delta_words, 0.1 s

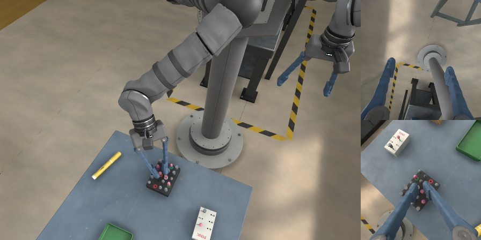R -63 664 254, 21 84 -50, -92 0 -40, 12. L 384 504 471, 0 100 0, -95 0 31, 124. Camera 734, 0 83 56, 100 0 0

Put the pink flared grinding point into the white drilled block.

R down 13 tipaway 0 L right 0
